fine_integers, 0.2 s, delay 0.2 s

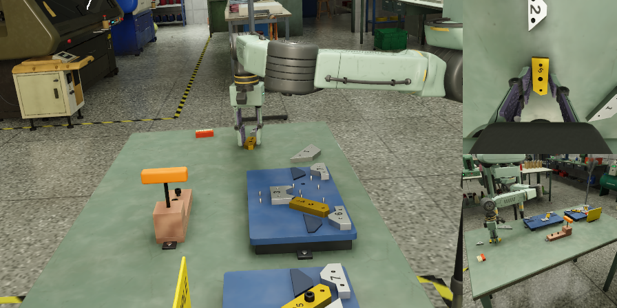R 660 -246 23, 0 0 -100, -98 20 0, 34. Base. Camera 632 1030 446, 6 -94 -34, -100 -4 -7
66021,-24618,2312,19930,-24285,-53,3364,0,0,0

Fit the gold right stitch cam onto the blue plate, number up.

66134,-24524,3158,20049,-24217,35,1855,10,-1,0
